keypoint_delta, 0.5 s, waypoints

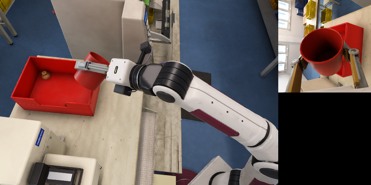R -118 492 356, -76 48 44, 61 76 21, 76. Camera 1194, 4 87 50, 100 -5 0

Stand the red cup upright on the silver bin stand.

R562571490512568446492441549
